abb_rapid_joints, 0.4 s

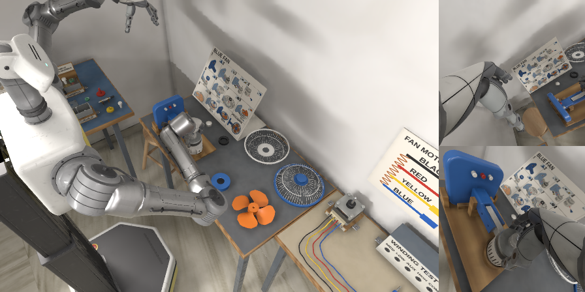R joints 44 22 -68 110 20 -74 55, 545 79 906, -1 3 -100, 83 56 0, 74, tips 11 5 134, 25 95 135, 6 97 135, -11 91 131. L joints 45 87 -8 130 84 -93 52, 529 385 1314, 0 0 -100, -100 0 0, 104, tips 9 10 133, 25 -112 135, 7 -113 135, -11 -113 131. Torso joints 812. Base. Camera 103 -728 1959, 38 51 -77, 81 -58 1
T_ROB_R: MoveAbsJ [44.2,22.3,-68.4,110.0,20.5,-74.2,54.6], vmax, fine, tool0;
T_ROB_R: g_MoveTo 74.4;
T_ROB_R: Set_thumb [11.2,5.4,133.8];
T_ROB_R: Set_index [25.4,94.9,135.3];
T_ROB_R: Set_middle [6.1,97.1,135.3];
T_ROB_R: Set_ring [-11.5,91.5,131.3];
T_ROB_L: MoveAbsJ [44.9,87.2,-7.9,129.8,84.3,-92.8,52.5], vmax, fine, tool0;
T_ROB_L: g_MoveTo 103.7;
T_ROB_L: Set_thumb [8.8,9.9,133.1];
T_ROB_L: Set_index [24.9,-112.5,134.8];
T_ROB_L: Set_middle [6.5,-112.6,135.3];
T_ROB_L: Set_ring [-11.4,-113.3,131.3];
Set_torso [812.4];
Set_base [0.0,0.0,0.0];

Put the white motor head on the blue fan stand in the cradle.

T_ROB_R: MoveAbsJ [45.7,22.5,-67.0,112.2,22.3,-76.9,54.8], vmax, fine, tool0;
T_ROB_R: g_MoveTo 91.2;
T_ROB_R: Set_thumb [10.2,-3.8,132.8];
T_ROB_R: Set_index [24.5,105.1,135.3];
T_ROB_R: Set_middle [6.1,108.0,135.4];
T_ROB_R: Set_ring [-11.5,102.5,131.3];
Set_base [0.0,0.1,0.0];
